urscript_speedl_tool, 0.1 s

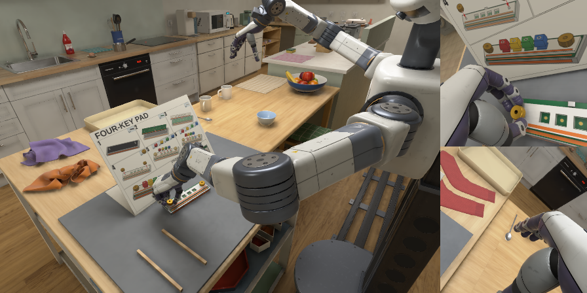R 94 231 1065, 0 100 0, -83 0 56, 96, tips 15 -12 123, 21 106 124, 4 106 125, -13 107 122, -28 104 102. L -181 586 604, 1 100 0, 98 0 -18, 17, tips 17 -32 123, 24 -65 125, 6 -64 124, -9 -40 59, -21 -40 53. Base. Camera 633, -1 53 85, 100 3 0

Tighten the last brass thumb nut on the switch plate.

speedl(in_tool([0.000, 0.000, 0.000, 0.00, 0.00, 0.00]), a=5) # right
rq_move(0) # right
set_thumb([0.000, 0.000, 0.000]) # right
set_index([0.000, 0.000, 0.000]) # right
set_middle([0.000, 0.000, 0.000]) # right
set_ring([0.000, 0.000, 0.000]) # right
set_little([0.000, 0.000, 0.000]) # right
speedl(in_tool([0.006, -0.008, 0.000, -0.07, 0.04, -1.94]), a=5) # left
rq_move(210) # left
set_thumb([0.000, 0.000, 0.000]) # left
set_index([0.000, 0.000, 0.000]) # left
set_middle([0.000, 0.000, 0.000]) # left
set_ring([0.000, 0.000, 0.000]) # left
set_little([0.000, 0.000, 0.000]) # left
set_base([0.000, 0.000, 0.00])
